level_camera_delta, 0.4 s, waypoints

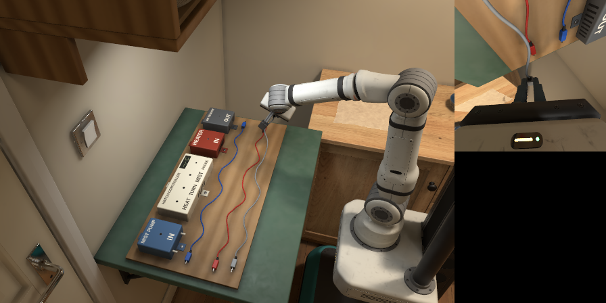R 150 895 1103, 4 77 63, -85 -31 43, 12. Camera 990, -2 70 71, 100 3 0

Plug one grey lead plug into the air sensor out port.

R459454508491524546488
